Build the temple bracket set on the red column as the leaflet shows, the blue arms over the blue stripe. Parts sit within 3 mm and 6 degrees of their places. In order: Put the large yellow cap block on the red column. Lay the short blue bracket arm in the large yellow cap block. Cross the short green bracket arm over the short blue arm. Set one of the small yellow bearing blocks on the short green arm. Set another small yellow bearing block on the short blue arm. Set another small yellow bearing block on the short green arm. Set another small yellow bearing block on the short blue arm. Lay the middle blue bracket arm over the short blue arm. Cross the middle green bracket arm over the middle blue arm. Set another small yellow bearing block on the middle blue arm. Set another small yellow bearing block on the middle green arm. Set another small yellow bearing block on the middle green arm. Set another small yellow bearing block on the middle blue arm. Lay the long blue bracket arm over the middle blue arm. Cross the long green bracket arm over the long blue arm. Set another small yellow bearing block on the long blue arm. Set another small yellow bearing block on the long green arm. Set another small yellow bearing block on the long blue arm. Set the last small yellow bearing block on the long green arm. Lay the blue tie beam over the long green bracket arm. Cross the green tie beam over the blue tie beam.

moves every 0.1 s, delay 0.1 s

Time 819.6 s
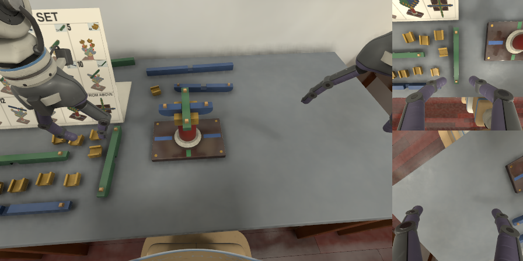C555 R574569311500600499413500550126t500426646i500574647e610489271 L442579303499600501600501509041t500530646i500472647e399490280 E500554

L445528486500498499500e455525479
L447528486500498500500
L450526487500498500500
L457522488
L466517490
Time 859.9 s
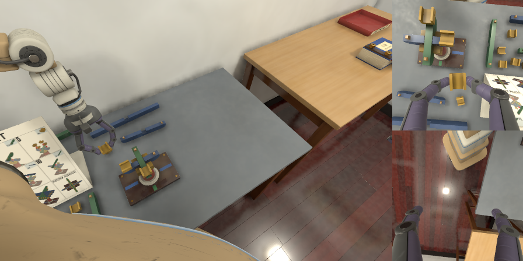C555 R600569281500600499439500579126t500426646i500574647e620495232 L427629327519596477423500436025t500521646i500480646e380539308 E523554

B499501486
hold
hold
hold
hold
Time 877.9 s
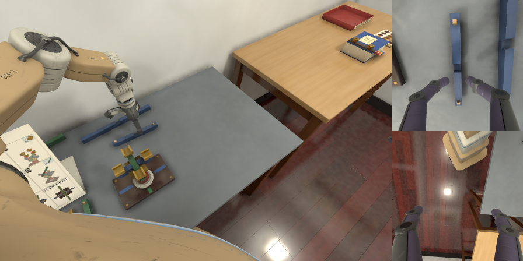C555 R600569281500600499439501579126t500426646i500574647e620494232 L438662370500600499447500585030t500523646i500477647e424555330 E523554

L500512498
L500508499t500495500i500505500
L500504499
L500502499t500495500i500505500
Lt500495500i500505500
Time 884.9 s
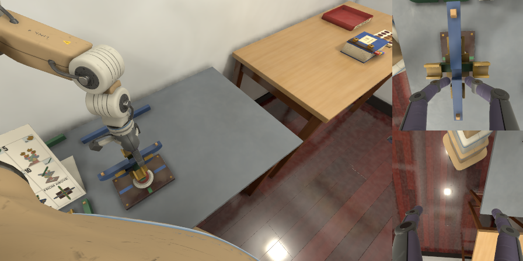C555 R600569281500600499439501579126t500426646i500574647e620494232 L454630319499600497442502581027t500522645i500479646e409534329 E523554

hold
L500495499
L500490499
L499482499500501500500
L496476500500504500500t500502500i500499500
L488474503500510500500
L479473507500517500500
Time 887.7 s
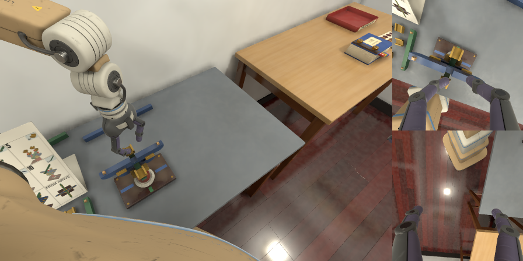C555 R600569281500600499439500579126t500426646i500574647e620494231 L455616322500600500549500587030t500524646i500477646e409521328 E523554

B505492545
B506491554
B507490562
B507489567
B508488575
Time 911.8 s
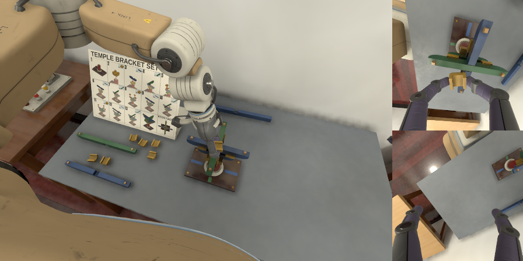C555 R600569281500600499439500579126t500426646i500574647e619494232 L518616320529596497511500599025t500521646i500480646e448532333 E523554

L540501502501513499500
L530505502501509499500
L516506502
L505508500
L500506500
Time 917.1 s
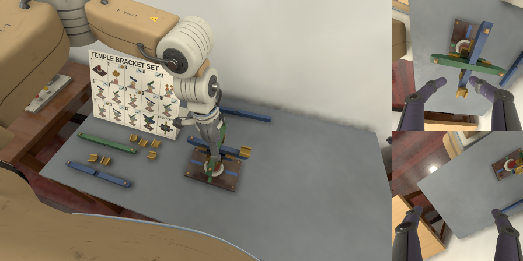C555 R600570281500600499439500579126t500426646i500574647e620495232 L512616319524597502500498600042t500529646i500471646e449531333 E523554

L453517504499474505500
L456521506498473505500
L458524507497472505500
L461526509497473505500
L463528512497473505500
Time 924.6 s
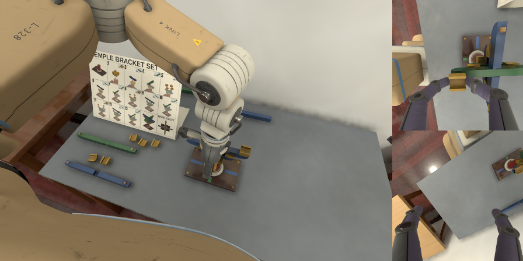C555 R600569281500600499439500579126t500426646i500574647e619495232 L510621307500600500532500595025t500521646i500479646e467526326 E523554

hold
L498500499
L498502499501499499500
L498504500
L498505500
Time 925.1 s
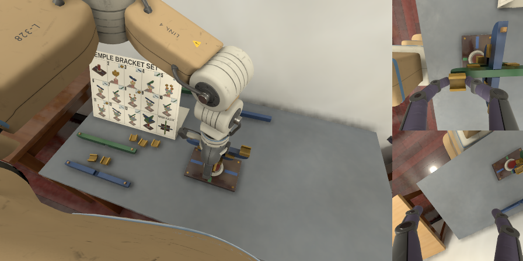C555 R600569281500600499439500579126t500426646i500574647e619495232 L510622307500600501532499595025t500521646i500479646e467526326 E523554

L498504499
L498503499500501500500
L498503499
L498502500
L499501500
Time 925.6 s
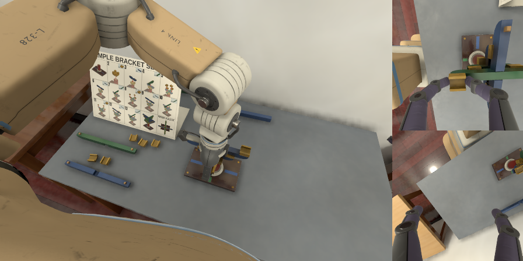C555 R600569281500600499439500579126t500426646i500574647e619495232 L510624307500600501532499595025t500521646i500479646e468528326 E523554

L499500499
hold
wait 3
L498499500
L497499500
hold
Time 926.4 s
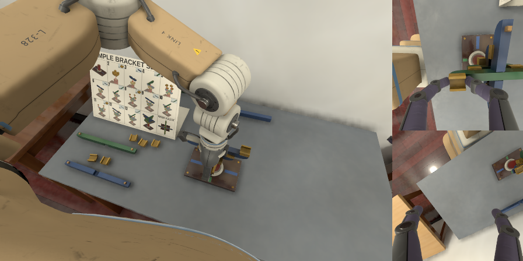C555 R600569281500600499439500579126t500426646i500574647e619495232 L510625308500600501532499595025t500521646i500479646e468528327 E523554

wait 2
Lt500494498i500508498
Lt500499500i500501500
Lt500502500i500498500
Lt500504500i500496500
Lt500507500i500495500
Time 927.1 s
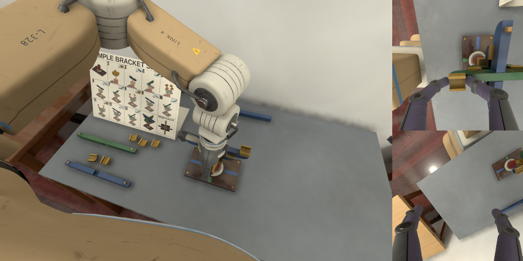C555 R600569281500600499439500579126t500426646i500574647e619495232 L509625308500600501532499595027t500522646i500478647e467528327 E523554

Li500495500
Lt500503500i500497500
Li500499500
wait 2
L499496499
L498491499
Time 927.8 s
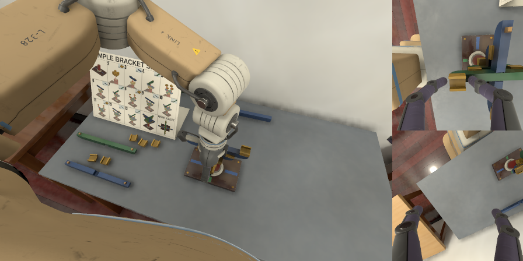C555 R600569281500600499439500579126t500426646i500574647e619495232 L509625308500600501532499595039t500528646i500473647e467528327 E523554

L497484500
L494480502t500501500i500498500
L483483507501501503500
L470490514502501505500
L458498521503501508500t500501500e480491506
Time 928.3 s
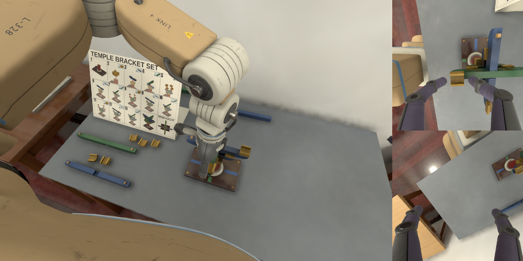C555 R600569281500600499439500579126t500426646i500574647e619495232 L505618310498600502533499594041t500529646i500471647e462523328 E523554

L453505525503501511500e487489502
L451512529504502513500e494494500
L453519530505502514500
L456525530505502515500
L458531531506502515500
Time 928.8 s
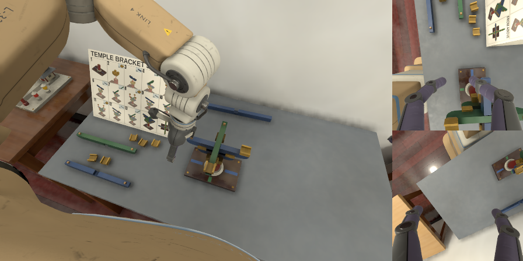C555 R600569281500600499439500579126t500426646i500574647e619494232 L484622323480598508536499593042t500530646i500471647e458520329 E523554

L462535531506502514500
L464538531506502514500
L465539530506502512500
L466540531506502510500e502544498
L466537531504502506500e485545501
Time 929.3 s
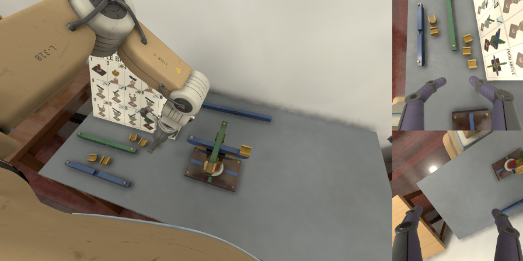C555 R600569281500600500439500579126t500426646i500574647e619494232 L463641339457589517538501592042t500530646i500471647e461536330 E523554

L465533530502501503500e475540502
L467526527e472531501
L473518521e478520500
L481510513e485511500
L489504507e490507500
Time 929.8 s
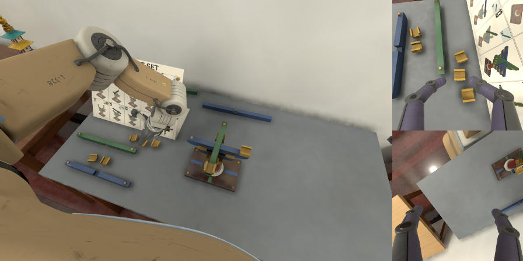C555 R600569281500600500439500579126t500426646i500574647e620495231 L447657354452585520539501592042t500530646i500471647e451554330 E523554

L496500503e496503500
hold
hold
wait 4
L500499498
hold
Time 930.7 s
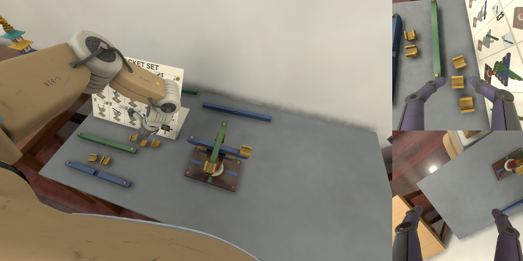C555 R600569281500600499439500579126t500426646i500574647e620494232 L444658356452585521540500592042t500530646i500471647e448556330 E523554

hold
hold
L500502499t500498499i500503499
L499507499t500494498i500509498
L499514499t500498500i500503500e502517494
L499517499t500495499i500507499e504521493
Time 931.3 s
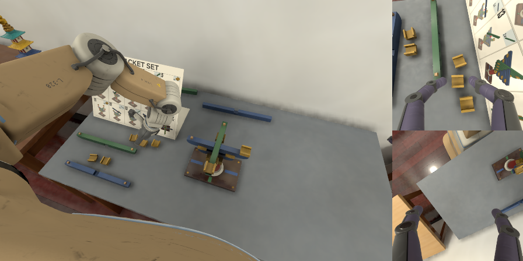C555 R600569281500600499439500579126t500426646i500574647e620494232 L445660356452585521540500592037t500527645i500474646e449557330 E523554

L499518499t500501501i500497501e503521491
L499516499e503519491
L499512499e503515492
L499509499t500496501i500504501e503511494
L499506499i500504500e503508496
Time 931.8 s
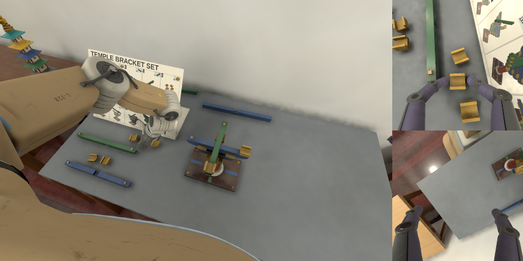C555 R600569281500600499439500579126t500426646i500574647e620494232 L444669356452585520540500592036t500526646i500474646e450567326 E523554

L499503499t500495500i500505500
Lt500494500i500505500
Lt500498500i500501500
Lt500494498i500507498
Lt500491496i500513495
Lt500488496i500517494
Lt500489496
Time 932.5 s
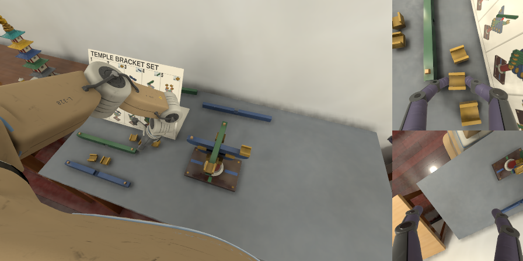C555 R600569281500600499439500579126t500426646i500574647e619494232 L444671356452585521540500592025t500520646i500479646e450568325 E523554

Lt500492497i500513496
L499498498t500491497i500514496
L499497498t500494498i500509497
L499494499t500495499i500507498
L499491499
L499482499i500508498
L500473498
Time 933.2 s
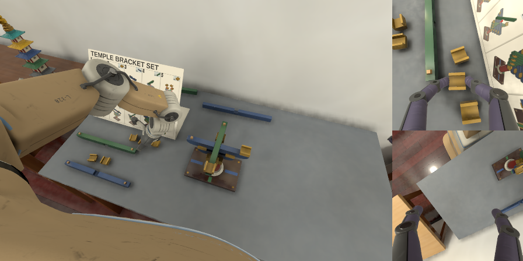C555 R600569281500600499439500579126t500426646i500574647e620494232 L444669356452585521540500592026t500521646i500478646e449567326 E523554

L505465493
L512460487t500493498i500509498e500474509
L516460477500498500500t500492497i500511496e510470508
L515465470500495501500t500491497i500513496e517469505
L512469468499486501500t500490497i500515495e521473502
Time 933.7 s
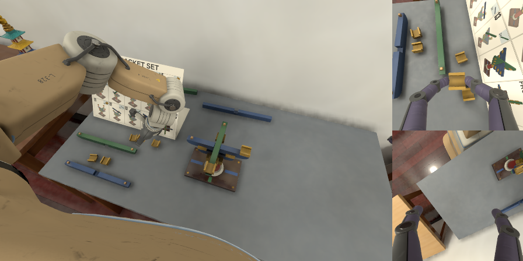C555 R600569281500600499439501579126t500426646i500574647e620494232 L449652351453586521539499592025t500520646i500478647e447554331 E523554

L510472471499477501500t500489496i500516494e520475499
L510474475499472500500i500517494e521476499
L511475478499469500500e518475498
L513476481499468500500e518476498
L515476484499468500500e514478497
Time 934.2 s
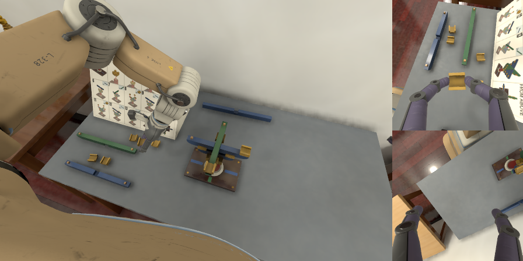C555 R600569281500600499439501579126t500426646i500574647e619494232 L455638337448585502502499600025t500520646i500479646e455540331 E523554

L517478488499468500500e511484497
L519479491499467500500e510487497
L520482494499468500500e510491496
L520484497500469500500t500491497i500514496e507495497
L521486499500469500500t500494498i500509497e505501499
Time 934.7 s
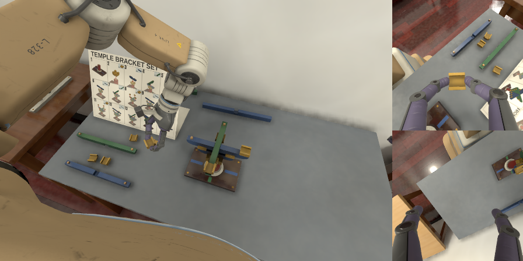C555 R600569281500600499439500579126t500426646i500574647e619494232 L464627331455585473447500585025t500520646i500479646e460531330 E523554

L522486501500469500500t500495499i500508498e505500499
L521488502499469499500e502502500
L521490503500469499500e499504501
L521491504500469500500t500494498e498504501
L521492505500469500500e495504502
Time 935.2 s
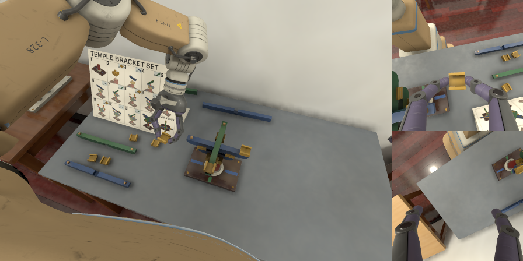C555 R600569281500600500439500579126t500426646i500574647e619495232 L477621331477585453410500544026t500521647i500478646e460531330 E523554

L521493505500469499500t500493497i500510497e488507504
L522493505500469499500t500495498i500508498e485505505
L521495505500468500500i500509497e481506505
L522494506500469500500t500493498i500511497e480506505
L523495507500469499500t500494498i500509497
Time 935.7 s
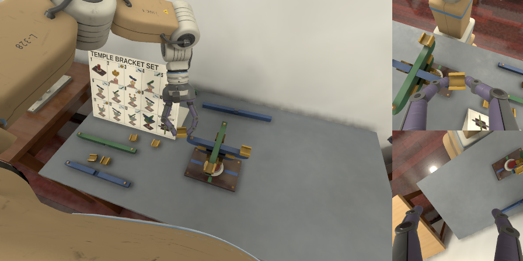C555 R600569281500600499439500579126t500426646i500574647e619494232 L490618335506585448401499488026t500521646i500478646e453532332 E523554

L524496508500468499500t500495499i500508498
L524496509500468499500t500494498i500510497
L526497509500468500500i500509497
L527498509500469500500t500493498i500510497
L528498510500469499500t500492497i500512496
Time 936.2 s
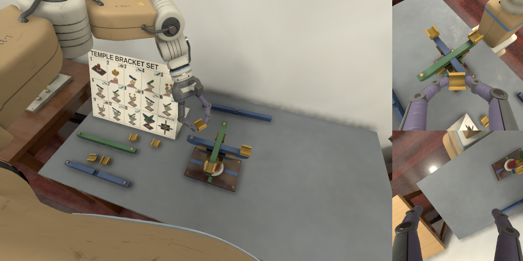C555 R600568281500600499439500579126t500426646i500574647e619494231 L504616340533585459422499437026t500521646i500478646e441538334 E523554

L529499511500470499500t500491497i500514496
L529501512501473499500t500490496i500515495
L526503510501479500500t500489496i500517494
L521504508500485500500
L513506505t500491497i500514495
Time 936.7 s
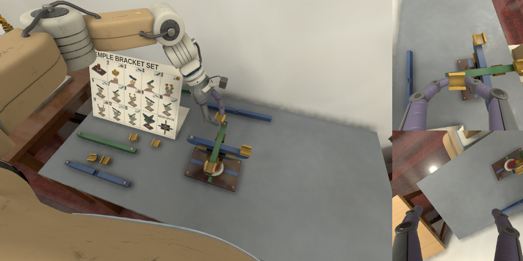C555 R600569281500600499439500579126t500426646i500574647e619494232 L519617347548585480461500408025t500520646i500479646e440545333 E523554

L504509501t500494498i500509497
L500507499t500495499i500508498
L499504499
L499501499501499500500i500508498
hold
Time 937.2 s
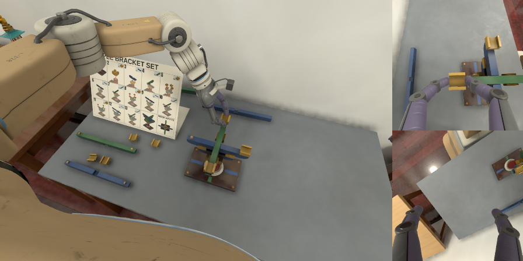C555 R600569281500600499439500579126t500426646i500574647e619494231 L523621348549585483467500406026t500521646i500478646e443548333 E523554

hold
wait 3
L498499498
hold
hold
hold
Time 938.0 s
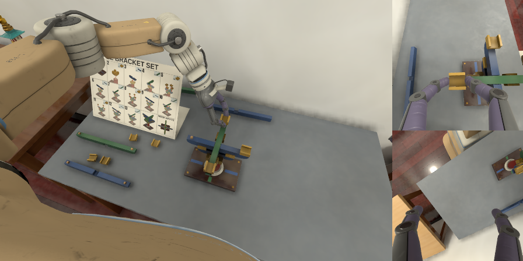C555 R600569281500600499439500579126t500426646i500574647e619494231 L523621348549585484468500405026t500521646i500478646e442548333 E523554

L499500499499501499500
L500502498
L500503498499501500500
L499502499
L499502499
L499503498
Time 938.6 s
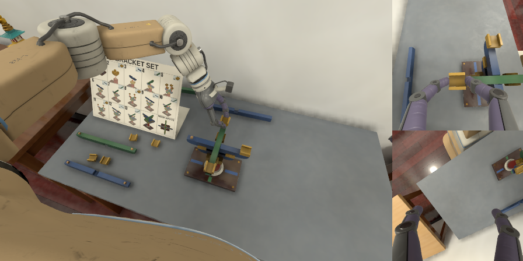C555 R600569281500600499439500579126t500426646i500574647e619494231 L523622348549585482467499406026t500521646i500478646e444549332 E523554

L499503498
L499501499
L499500499
L499500499
hold
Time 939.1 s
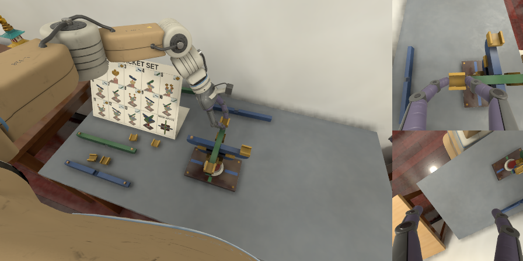C555 R600569281500600499439500579126t500426646i500574647e619494231 L523624348549585482467499406026t500521646i500478646e444550332 E523554

hold
hold
Lt500497499i500504499
Lt500499500i500501500
Lt500502500i500498500
Lt500504500i500496500
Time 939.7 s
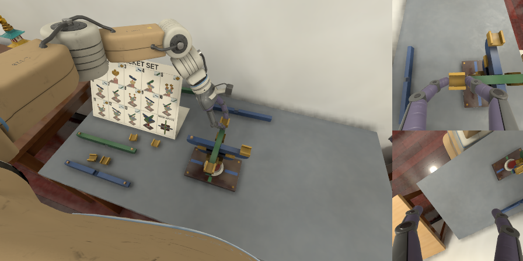C555 R600569281500600499439500579126t500426646i500574647e619494231 L523624348549585482467499406027t500521647i500477647e444550332 E523554

Lt500508500i500494500
Lt500506500
Li500498500
hold
hold
Lt500499500
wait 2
L499495499
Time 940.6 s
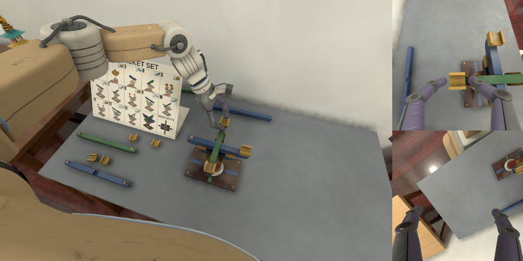C555 R600569281500600499439500579126t500426646i500574647e619494231 L523624348549585482467499406039t500528646i500472647e444550332 E523554

L499491498
L499484498
L496481499t500502500i500499500
L484483503501504501500
L471489507501508503500
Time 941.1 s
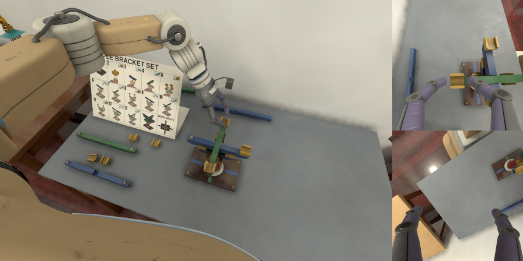C555 R600569281500600499439500579126t500426646i500574647e619494231 L522618348549585482466499406040t500529646i500472647e442547333 E523554

L460494510502513505500
L454498511503516506500
L451503509504519507500
L449508507505521508500
L450513505506522508500e501488500
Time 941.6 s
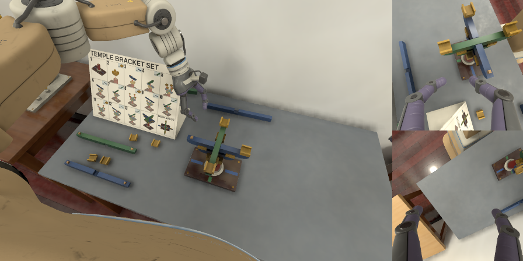C555 R600569281500600499439500579126t500426646i500574647e619494231 L500618354535590475442500418042t500530647i500471647e438540334 E523554

L453517503507523508500
L456521501507523507500
L457526500508524507500
L459527500509523506500
L459528500509523505500
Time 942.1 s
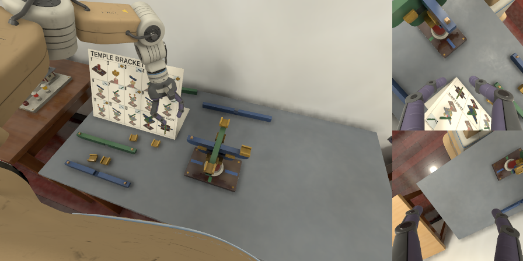C555 R600569281500600499439500579126t500426646i500574647e620494231 L476630356513597478414500449042t500530647i500471647e435538334 E523554

L459528500509523504500
L458528501509523503500
L456528503510522502500
L455526505509520501500
L455524507508518501500
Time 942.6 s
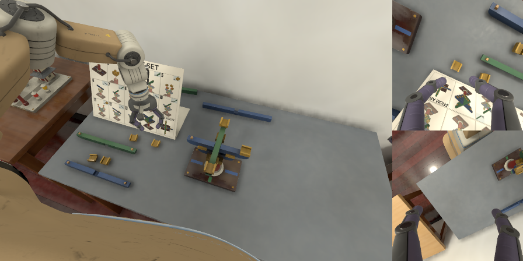C555 R600569281500600499439500579126t500426646i500574647e620494231 L454645358501600491401500487042t500530647i500471647e424542333 E523554

L456522507507516500500
L462518507506511500500
L470513506503506500500
L480508504
L489504502501501500500
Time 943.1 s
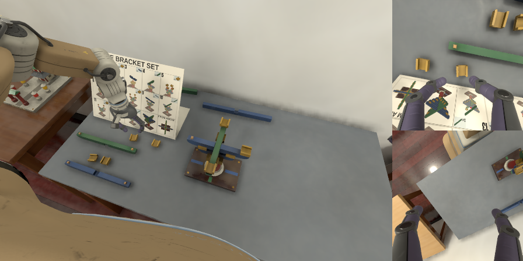C555 R600569281500600499439500579126t500426646i500574647e620494232 L434656363500600499400500508042t500530647i500471647e413547329 E523554

L496500500
L499499499
hold
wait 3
L501498498
L502498498
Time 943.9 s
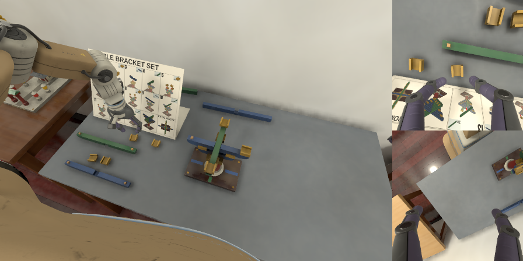C555 R600569281500600499439501579126t500426646i500574647e620494232 L432657363500600500400500509042t500530647i500471647e412548329 E523554

hold
hold
hold
L500502499
L500507499
L500513498
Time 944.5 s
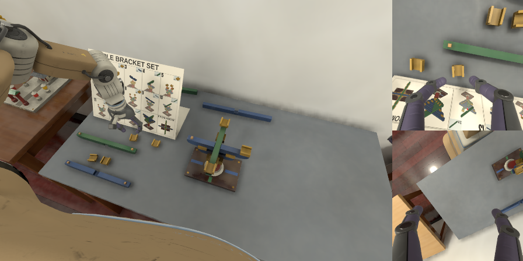C555 R600569281500600499439501579126t500426646i500574647e620494232 L433657363500600500400500509042t500530647i500471647e412548329 E523554

L500517498
L500518498
L500516499
L500512499
L500509499t500494500i500505500
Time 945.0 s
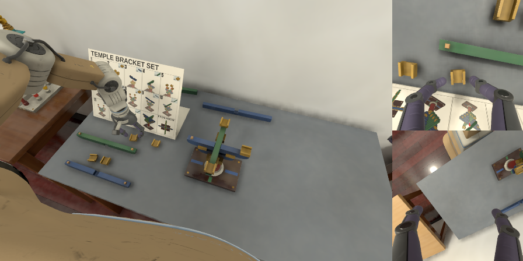C555 R600569281500600499439501579126t500426646i500574647e620494232 L433666363500600500400500509042t500530647i500471647e416555329 E523554

L500505499
L500502499t500494500i500505500
L500500499t500494500i500505500
Lt500494500i500505500
Lt500494500i500505500
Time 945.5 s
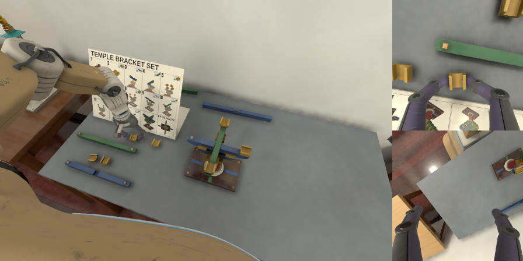C555 R600569281500600499439501579126t500426646i500574647e620494232 L433670363500600500400500509029t500522647i500477647e418558328 E523554

Lt500497498i500505498
Lt500493497i500512496
Lt500489495i500518493
hold
L500497498t500488496
L500496498t500489496
